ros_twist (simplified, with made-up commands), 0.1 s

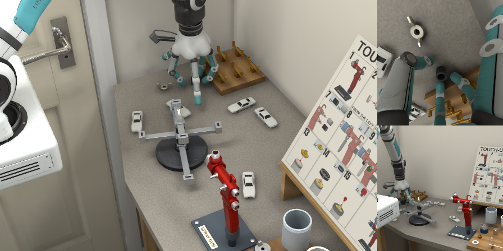R 591 245 21, 0 0 -100, 100 -1 0, 44, tips 0 -31 147, 110 -36 132, 17 24 147, -18 24 147, -110 -36 132. Base. Camera 68 -989 1030, 28 70 -66, 91 -41 -4

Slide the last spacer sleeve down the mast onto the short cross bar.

twist: {linear: {x: 0.000, y: 0.000, z: 0.000}, angular: {x: 0.00, y: 0.00, z: 0.00}}
gripper: {position: 0.035}
thumb: {thumb_x: 0.000, thumb_y: 0.021, thumb_z: 0.003}
index: {index_x: 0.000, index_y: 0.000, index_z: 0.000}
middle: {middle_x: -0.014, middle_y: -0.021, middle_z: 0.001}
ring: {ring_x: 0.015, ring_y: -0.026, ring_z: 0.001}
little: {little_x: 0.000, little_y: 0.000, little_z: 0.000}
cmd_vel: {linear: {x: 0.000, y: 0.000}, angular: {z: 0.00}}
